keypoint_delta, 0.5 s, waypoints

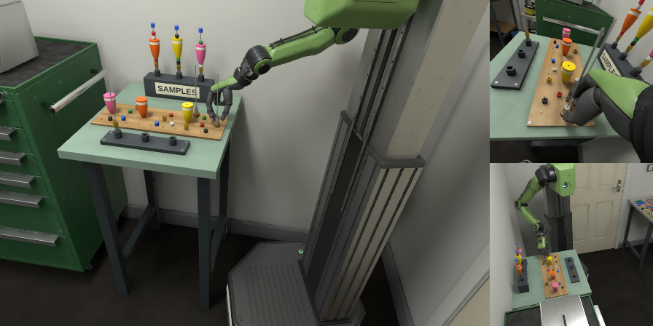R -56 509 959, -11 95 -29, -88 4 47, 22, tips 15 29 125, 23 65 126, 6 65 125, -10 40 66. Base. Camera 548, 4 59 81, 100 -7 0

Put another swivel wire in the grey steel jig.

R499503495491501504508500495t500506500i500494500m500496500r500500499 B500500500
